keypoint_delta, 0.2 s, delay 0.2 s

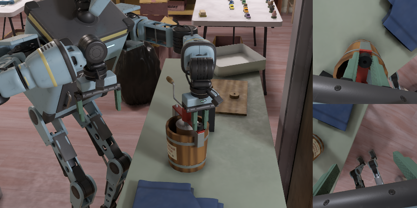R -194 595 1023, 0 100 0, -87 0 -49, 110. L 121 692 1079, -1 100 0, -95 -1 -31, 24. Base. Camera 902, -2 49 87, 100 3 0

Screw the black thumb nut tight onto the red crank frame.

R500500500 L501500500488500497512500502
